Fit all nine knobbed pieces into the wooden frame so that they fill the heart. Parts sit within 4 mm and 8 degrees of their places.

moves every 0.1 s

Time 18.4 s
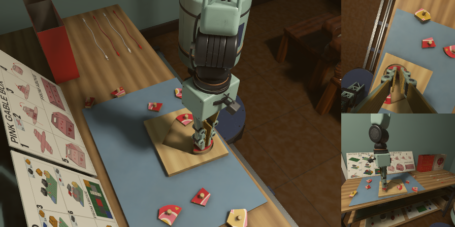C550 R523690384500600500420500440010e529494422

R500504499500501500500
R500506499
R501506500
R501506499
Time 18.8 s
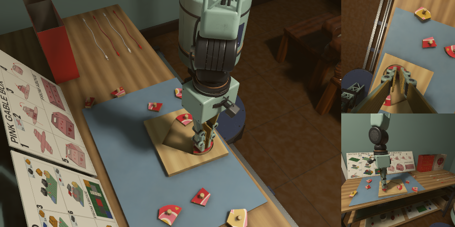C550 R523693383500600500420500441010e529496420

R501505498
R501504499
R501503500500500500510
R500502500
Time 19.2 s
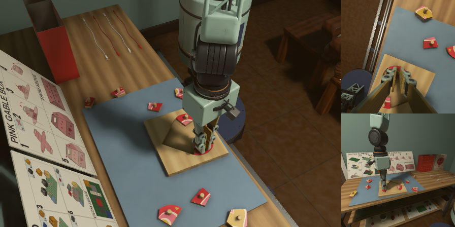C550 R523694383500600500420500441010e529497418

hold
hold
hold
hold
R500491500
